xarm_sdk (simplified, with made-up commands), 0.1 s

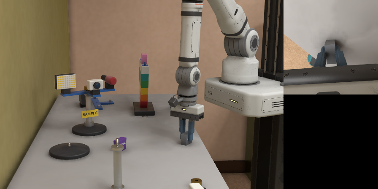R 382 126 27, 0 0 -100, 50 -87 0, 21. Base. Camera 1187 1431 533, -42 -88 -22, -90 43 0
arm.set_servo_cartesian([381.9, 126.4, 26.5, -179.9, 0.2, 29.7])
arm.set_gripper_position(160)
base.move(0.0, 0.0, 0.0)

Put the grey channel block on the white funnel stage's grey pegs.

arm.set_servo_cartesian([381.8, 126.0, 36.8, -179.9, 0.2, 29.7])
arm.set_gripper_position(0)
base.move(-0.2, 0.0, 0.0)
